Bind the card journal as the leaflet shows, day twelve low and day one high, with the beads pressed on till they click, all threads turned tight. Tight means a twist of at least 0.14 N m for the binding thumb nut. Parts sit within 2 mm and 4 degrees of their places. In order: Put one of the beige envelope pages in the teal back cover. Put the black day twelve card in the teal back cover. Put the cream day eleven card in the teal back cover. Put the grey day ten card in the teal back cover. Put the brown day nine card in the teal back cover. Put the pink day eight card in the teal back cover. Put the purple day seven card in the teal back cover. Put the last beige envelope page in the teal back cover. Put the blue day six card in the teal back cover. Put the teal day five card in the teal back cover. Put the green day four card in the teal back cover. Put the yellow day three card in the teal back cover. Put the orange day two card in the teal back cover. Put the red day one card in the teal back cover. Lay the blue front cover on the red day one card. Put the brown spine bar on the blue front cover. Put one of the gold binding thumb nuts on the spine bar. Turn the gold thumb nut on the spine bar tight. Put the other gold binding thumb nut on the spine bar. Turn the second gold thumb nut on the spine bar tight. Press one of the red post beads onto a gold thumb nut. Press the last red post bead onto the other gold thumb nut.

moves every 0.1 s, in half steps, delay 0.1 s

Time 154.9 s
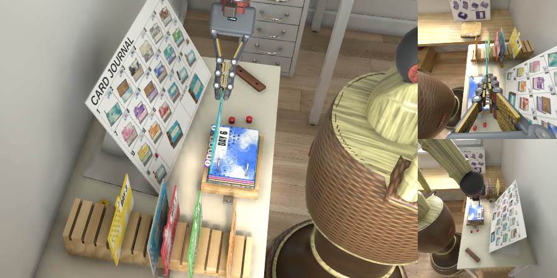C550 R521715463491576436401499514002e589585476

R543564565
R534560552
R527550538
R517534521
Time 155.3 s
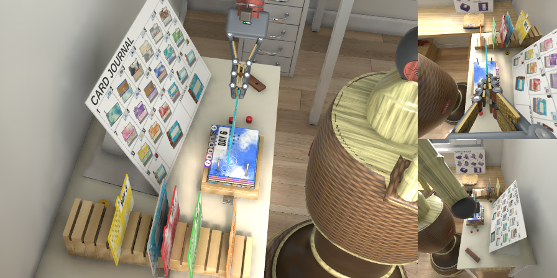C550 R529727476491576436401500513002e584590485

R508520508502500500510
R504508501502500500507
hold
hold
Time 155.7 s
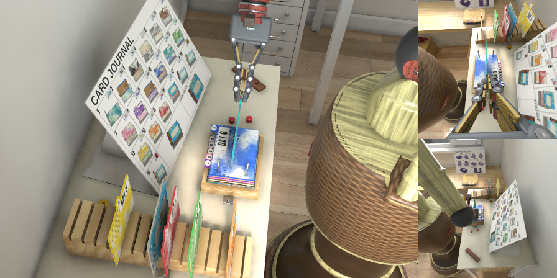C550 R530732477491577436401500513005e582591487

R502498500
hold
R502498500496500501500
R502504500479500503500
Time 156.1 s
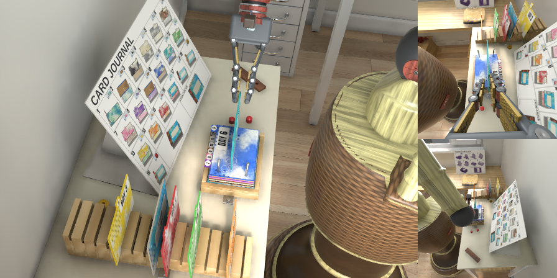C550 R530732477491577436401500513013e582592487

R502512500460500504500
R501520504443500506500
R501522504433500510500
R503524503432500509500
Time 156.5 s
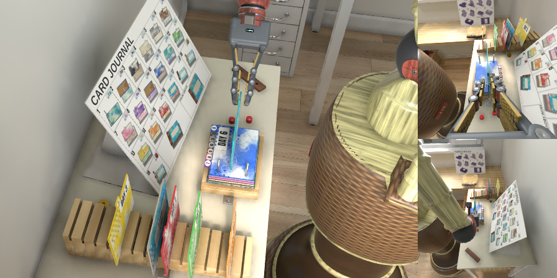C550 R530735478489553416401500513013e570608507

R506522501432500509500
R504518501442502508500
R504514501453502507500
R502508499470502505500
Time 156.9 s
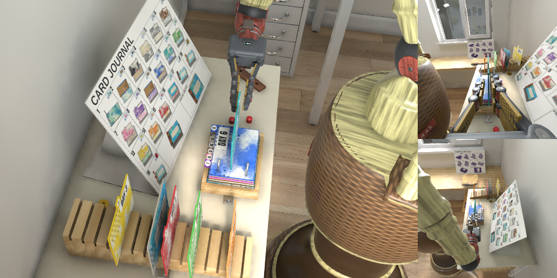C550 R530739479487512401401500513013e560635524

R503504497483500504487
R503500497493500502500
hold
hold
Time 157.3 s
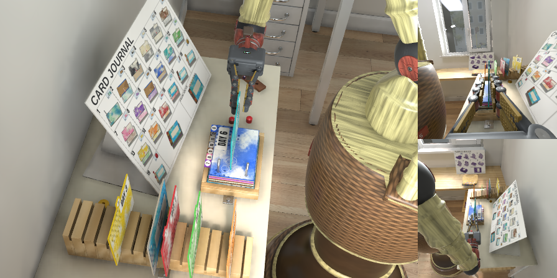C550 R531741479487500401401499513013e559640527

hold
hold
hold
hold
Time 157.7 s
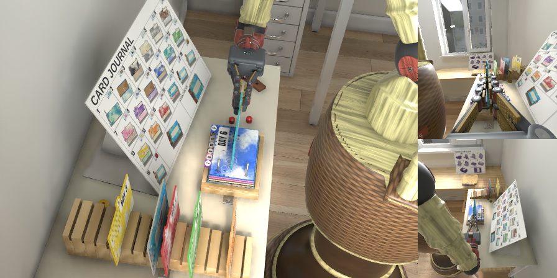C550 R531741479487500401401499513002e559640527

hold
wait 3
R499498496
hold
hold
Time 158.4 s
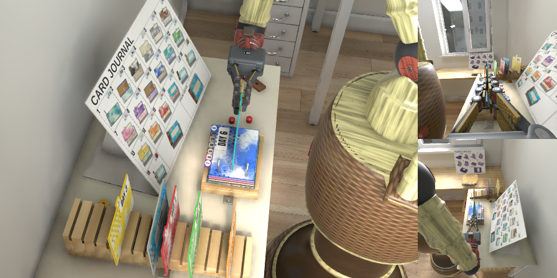C550 R530741479487500401401499513002e558640526

hold
R500490498499500487500
R499484498499502471500
R498482500499502446500
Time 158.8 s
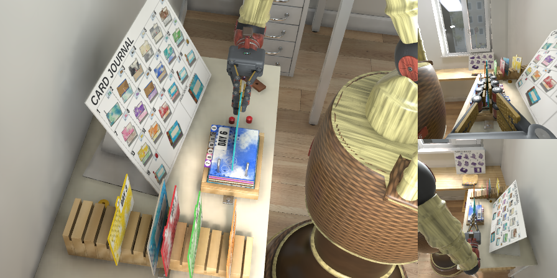C550 R530740479487500401401506513002e559639526

R499486498497502425500
R496488499497504415500
R496490499496506410500
R496490499497506408500
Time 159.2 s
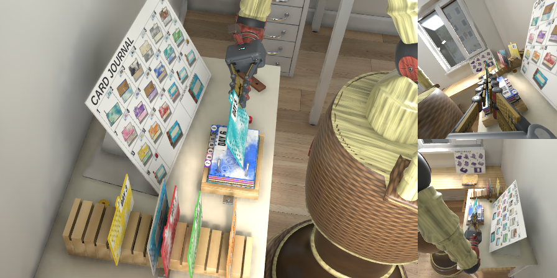C550 R529738479486506401418556514002e559633525

R499492498497508408500
R496492499499510409500
R497492497498510413500
R497494489497508431500
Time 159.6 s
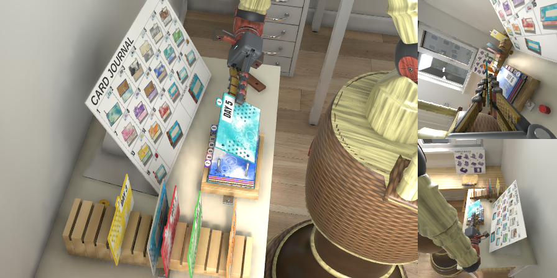C550 R528736479486513402471594516002e559628524

R497498481498508452500
R498502475501504473500
R500504475501502490500
R500502485
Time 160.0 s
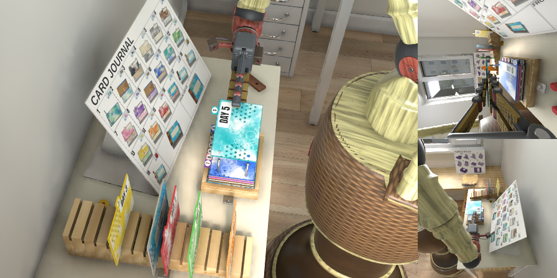C550 R527737475487516402502599515002e558626521

hold
hold
hold
hold
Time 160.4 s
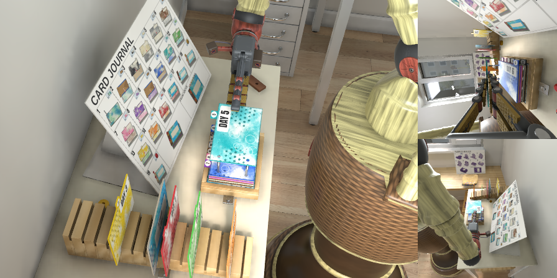C550 R527737474487515402502599515002e557626521

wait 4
R503500497
R501504496500498500500
R501510496
R500514498
R502516499
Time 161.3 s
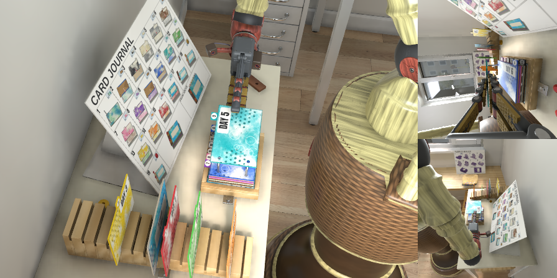C550 R527739474488515402502599515002e556629521

R502512499
R502506499
hold
hold
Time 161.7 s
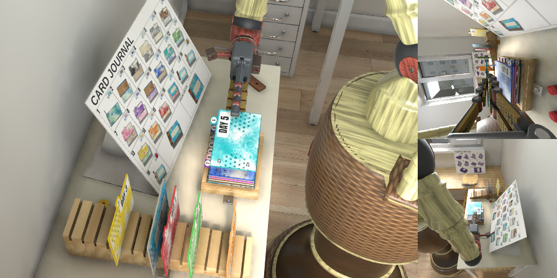C550 R527742474487515402502599515002e556630522

hold
R502518499
R502536499
R500538498
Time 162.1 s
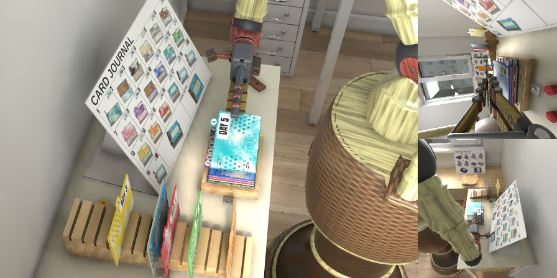C550 R527745474487515402502599514002e554634524

R500530498502500500510
R501514496502500500507
hold
hold
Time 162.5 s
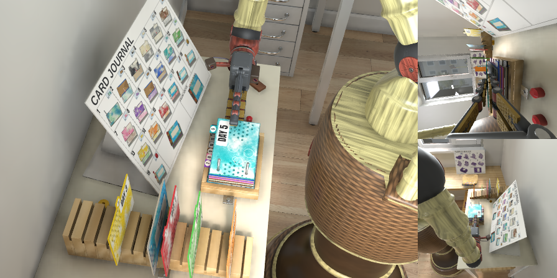C550 R527750474487515402502599515002e553638525

hold
hold
hold
R502496500
hold
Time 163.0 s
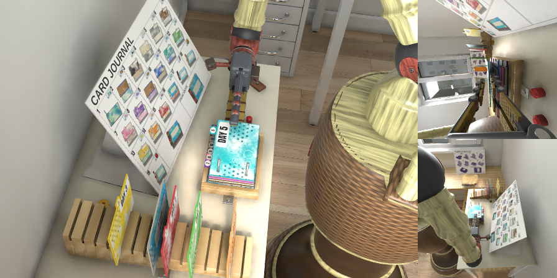C550 R527750474487515402502599515013e553638525

hold
hold
R503498513
R503498528
R506496541
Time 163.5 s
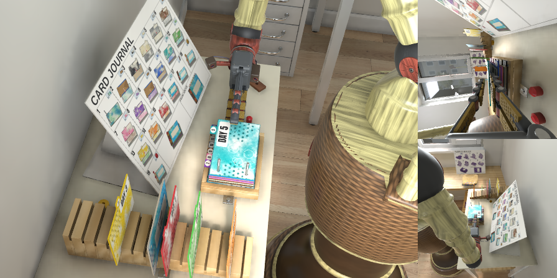C550 R528750476487515402502599515013e554638526

R506492541501500502500
R498478510506496516500
R488462468512492532500
R479446431520488551500
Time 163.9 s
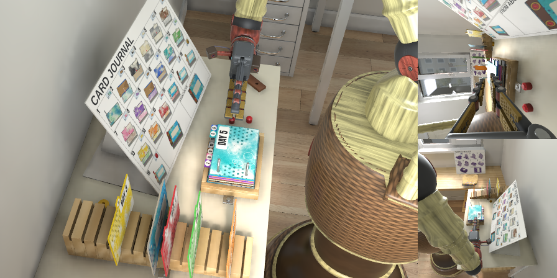C550 R527746479488518402490598519013e556633525

R475436413523484562500
R472436406526480569500
R473442402526476569500
R471454397526474569500
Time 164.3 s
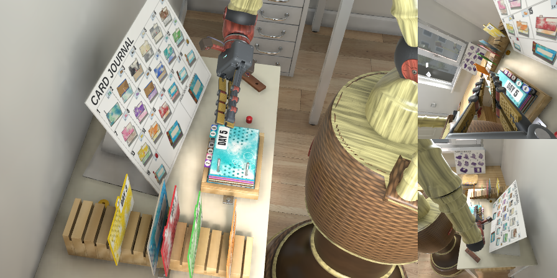C550 R521734460490531405445577531013e557614504

R467466395524472568500
R463482394524470568500
R461494395522468566500
R465506402520470559500
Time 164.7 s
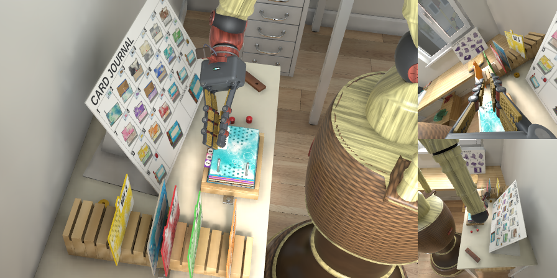C550 R513730437492543410410536525013e558605483

R472516414518474550500
R483520438513482536500
R491518461507488522500
R498510483
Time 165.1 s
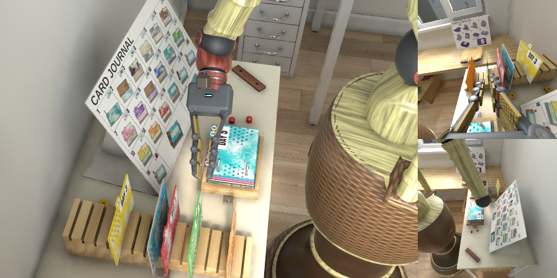C550 R508734423493550413401509513013e557605473

hold
Re507506496
R502496500
hold
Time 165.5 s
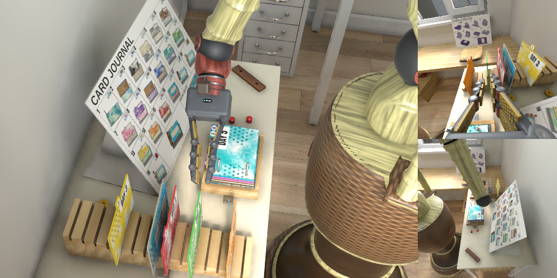C550 R508735422493549413401508513013e557606472

R502498499
R501504488
R501512473
R501518463
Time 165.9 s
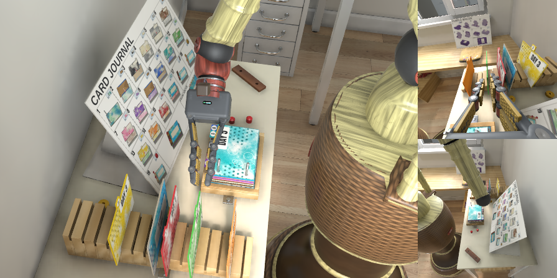C550 R508736419493549413401508513013e556607471

R499518463
R501512473
R502506486
R503500495
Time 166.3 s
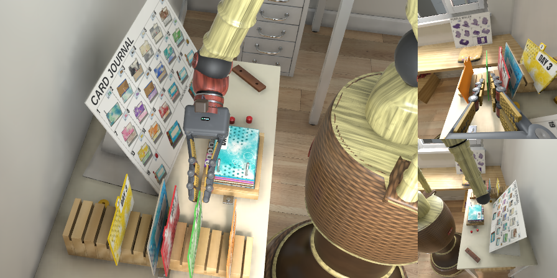C550 R507740413493549413401508513013e553609468

hold
hold
R502498500500500500487
hold
hold
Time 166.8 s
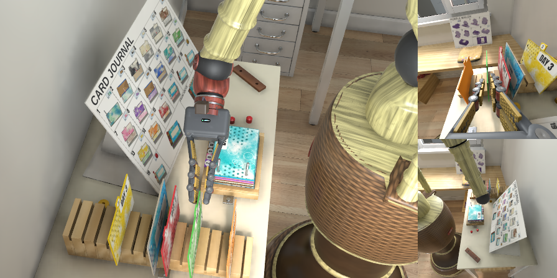C550 R507740413493549413401508513013e553609467

hold
hold
hold
hold
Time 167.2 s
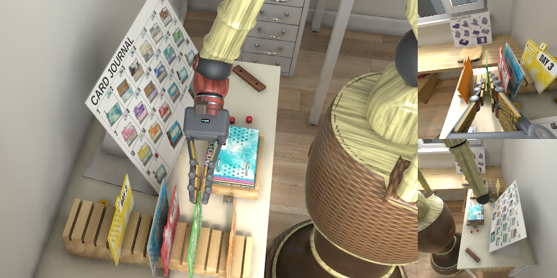C550 R507740413493549413401508513003e553609467

R504496501
hold
hold
hold
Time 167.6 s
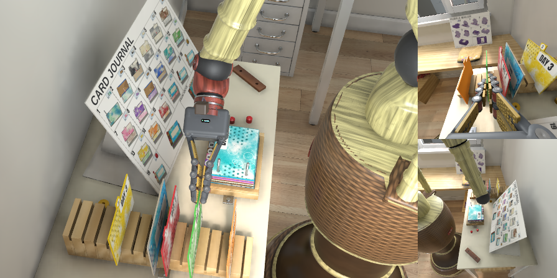C550 R507740413492549413401507513002e553609467

hold
R504476509500500500500
R503456519
R511436538
R519430556500500502500
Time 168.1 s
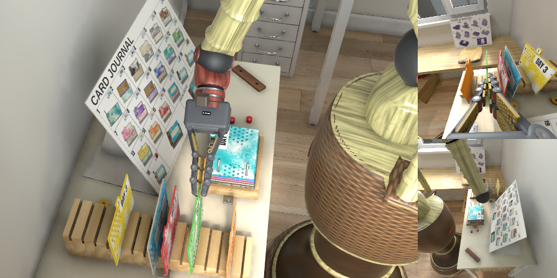C550 R508733417492550414401507513002e559604469

R526428575
R531434588500498502500
R535444598499498504500
R538458603
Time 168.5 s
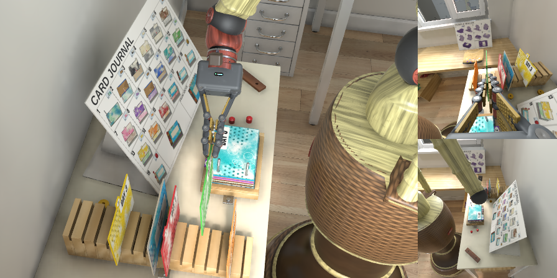C550 R514719434490550414401505514002e571595476

R541480606500498502500
R541500607501498502500
R540516609501498504500
R541526607
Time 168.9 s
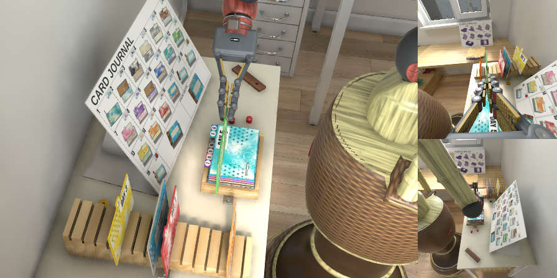C550 R522719457489549414401502514002e576595487

R538536601501498502500
R535542589501498502500
R526544567
R518542544501500502500
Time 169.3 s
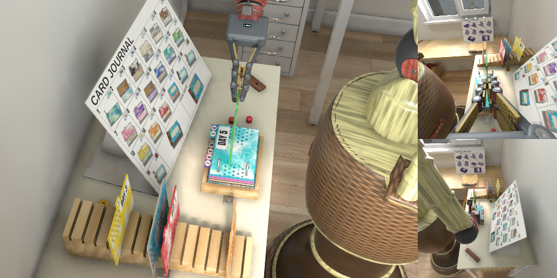C550 R529727475489549414401501513002e574602500

R509532521
R505522505502500500510
R502508500502500500507
hold
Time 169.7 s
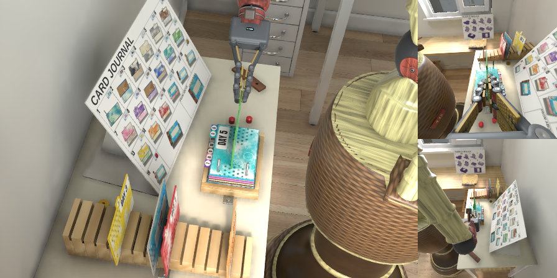C550 R530732478488550414401500513002e573605504

R502498500
hold
hold
R502498499498500500500
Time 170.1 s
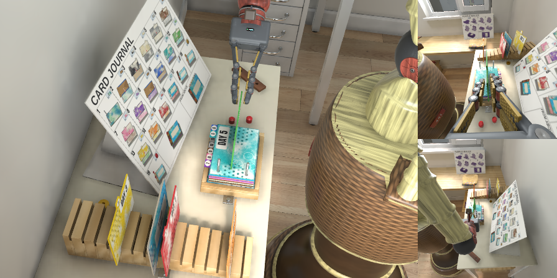C550 R530733478488550414401499513013e573605504

R502506499483500502500
R502514500466500504500
R501524502451500506500
R501526502445500506500
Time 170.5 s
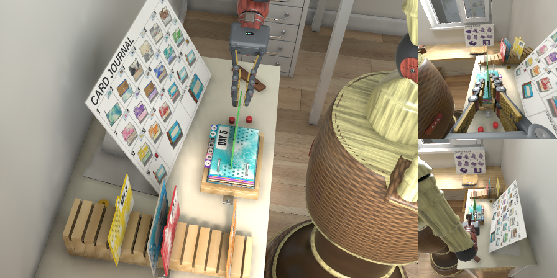C550 R530735479488531406401500513013e566618515

R502522500451500506500
R502516499461502507500
R503508497476502504500
R503504497487502503487
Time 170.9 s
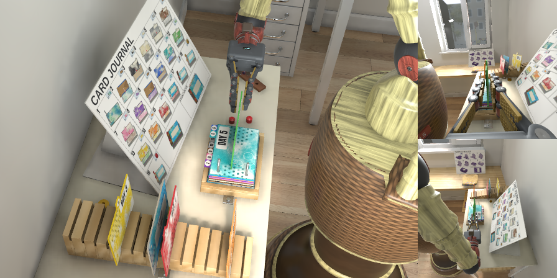C550 R530740479487502401401500513013e560638525

Re498522501
R502500499498500500500
hold
R500498498
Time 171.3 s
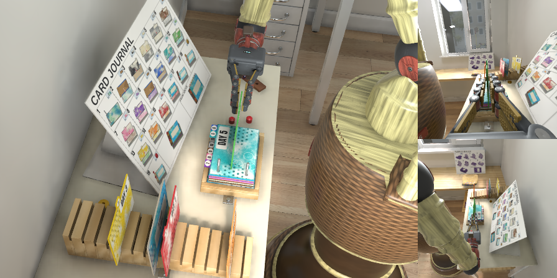C550 R531740479487500401401500513003e559640526

hold
hold
hold
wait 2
R500490498499500487500
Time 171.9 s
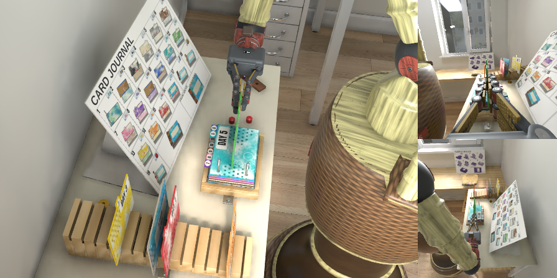C550 R530740479487500401401500513002e559640526

R500484498499500471500
R499484498499502448500
R499488498498502427500
R496490499497504415500
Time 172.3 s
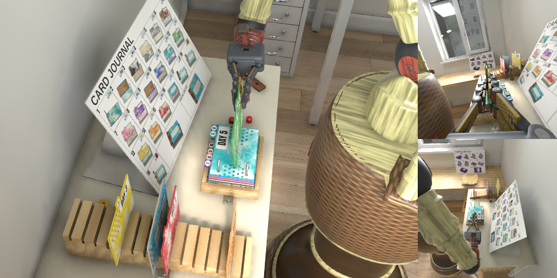C550 R530738479487503401405527514002e560636525

R496492499496506410500
R496492499497508408500
R499492498497508408500
R497492497499508409500
